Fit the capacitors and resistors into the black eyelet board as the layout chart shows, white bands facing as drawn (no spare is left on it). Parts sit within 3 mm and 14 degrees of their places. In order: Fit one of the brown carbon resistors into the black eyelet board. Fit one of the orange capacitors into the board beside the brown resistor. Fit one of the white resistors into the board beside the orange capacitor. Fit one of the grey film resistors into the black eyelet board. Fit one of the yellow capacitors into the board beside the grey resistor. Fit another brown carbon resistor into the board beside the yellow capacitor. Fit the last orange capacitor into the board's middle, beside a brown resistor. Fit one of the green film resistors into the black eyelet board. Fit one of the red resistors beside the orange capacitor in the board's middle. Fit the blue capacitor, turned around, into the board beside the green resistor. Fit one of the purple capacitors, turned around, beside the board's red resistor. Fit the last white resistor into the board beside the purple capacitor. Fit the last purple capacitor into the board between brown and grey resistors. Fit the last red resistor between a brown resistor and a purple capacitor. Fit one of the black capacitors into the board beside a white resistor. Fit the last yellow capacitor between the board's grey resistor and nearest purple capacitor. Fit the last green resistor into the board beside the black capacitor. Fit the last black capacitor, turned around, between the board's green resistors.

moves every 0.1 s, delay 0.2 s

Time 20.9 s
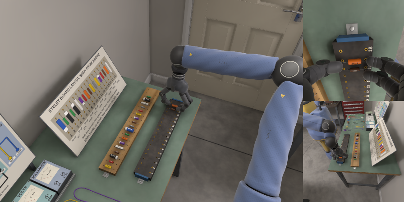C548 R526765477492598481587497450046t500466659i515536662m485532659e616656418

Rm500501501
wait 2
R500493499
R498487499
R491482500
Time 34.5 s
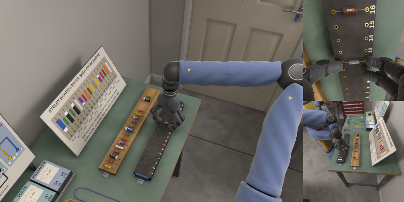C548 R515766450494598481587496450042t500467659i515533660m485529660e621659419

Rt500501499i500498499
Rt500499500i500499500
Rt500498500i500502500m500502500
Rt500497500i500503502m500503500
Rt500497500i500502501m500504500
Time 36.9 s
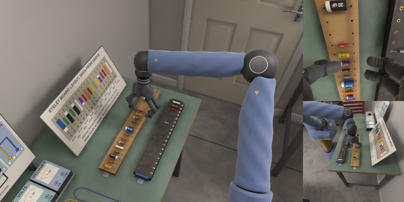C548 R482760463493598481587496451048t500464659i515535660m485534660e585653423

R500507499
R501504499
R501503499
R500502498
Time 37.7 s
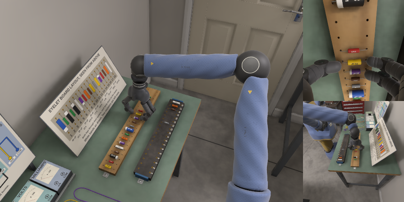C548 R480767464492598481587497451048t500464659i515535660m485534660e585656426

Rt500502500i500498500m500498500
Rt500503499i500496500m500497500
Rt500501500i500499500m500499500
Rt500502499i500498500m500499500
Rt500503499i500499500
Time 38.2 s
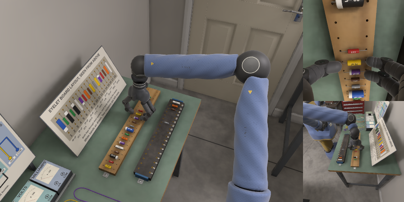C548 R480767464492598481587498451044t500466659i515533660m485532660e585656426

Rt500505499i500498500m500498500
Ri500497499
hold
R500498499i500495498
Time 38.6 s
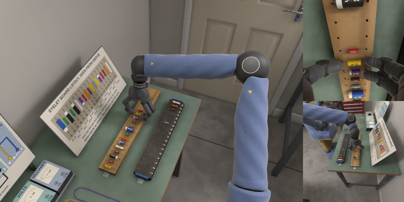C548 R480767464492598481587498451042t500467659i515534661m485531660e585656426

R500497499
R501495499
R501492499
R500488499
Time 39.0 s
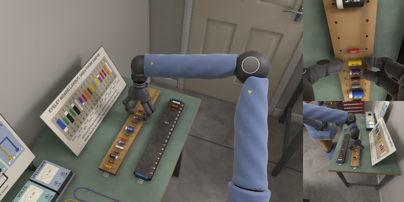C548 R480766464492598481587497451042t500468659i515534661m485530660e585656426

R501485498
R503482497e501497498
R511480493
R522479486
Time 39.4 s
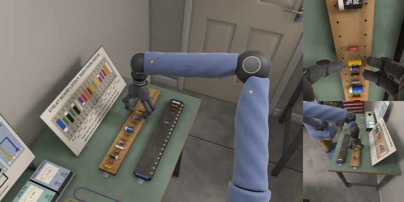C548 R480761464492598481587498451042t500468659i515534661m485530660e586653424

R532483479
R538490475
R541496474
R542500474
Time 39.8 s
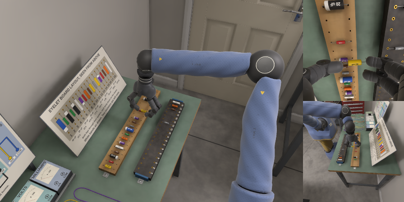C548 R491754457491598482587498450042t500468659i515534661m485530660e601652420

R538504476
R531508480
R521512485
R511513492
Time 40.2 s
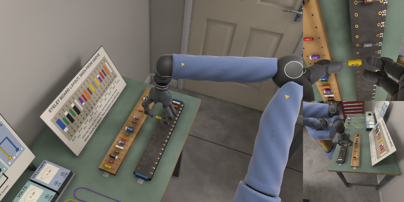C548 R508756447491598482587499451042t500468659i515534661m485530660e620656417

R504510497
R501504498
hold
hold
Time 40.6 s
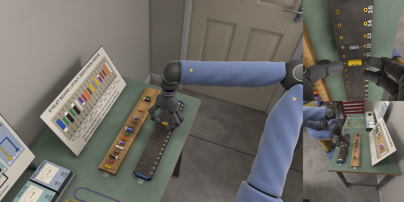C548 R512761445492598481587498451042t500468659i515534661m485530660e623659418

hold
R500501500500500499500
R500504500
R500504499
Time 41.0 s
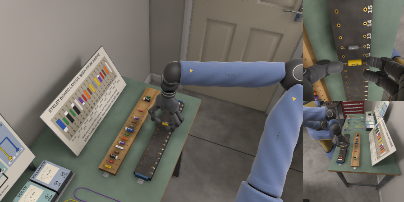C548 R512761444492598481587497451042t500468659i515534661m485530660e622658418

R501503498
R501502499
R501503499
R501503499
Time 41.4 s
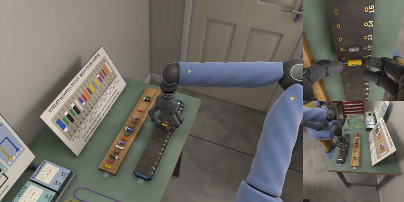C548 R512763445493598481587497451042t500468659i515534661m485530660e622659419

R500503499
R500502499
R500501499
hold
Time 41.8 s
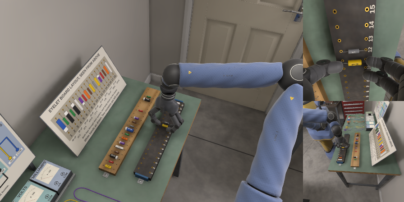C548 R512765445493598481587497451042t500468659i515534661m485530660e622660420

hold
hold
Rt500501500i500497499
Rt500501500i500499500
Rt500498500i500502503m500502500
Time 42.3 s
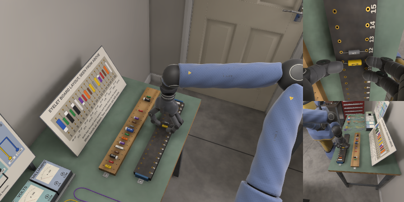C548 R512766445493598481587497451042t500468659i515534660m485530660e622660420

Rt500497500i500503504m500503500
Rt500496500i500502503m500504500
hold
Ri500502501
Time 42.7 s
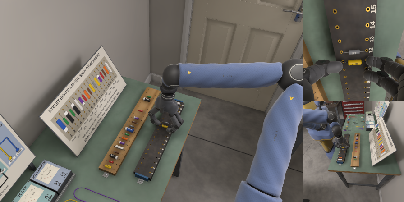C548 R512765445493598481587497451046t500465659i515534663m485533660e621660420

hold
Ri500503501
hold
Ri500503502
R501497498i500504502
R500491498
R496485500
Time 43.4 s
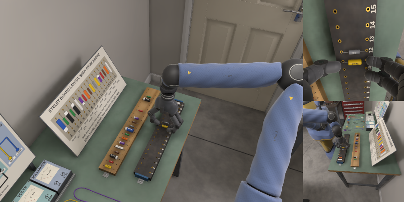C548 R512765445493598481587496451049t500464659i515536664m485534660e621660420

R488480502i500498497
R476481503i500496495
R462488506i500497496
R454494508
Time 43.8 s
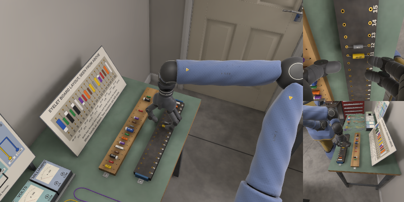C548 R507758446493598481587497451049t500464659i515536662m485534660e615655418

R451498508
R453501508
R456505507
R466511506
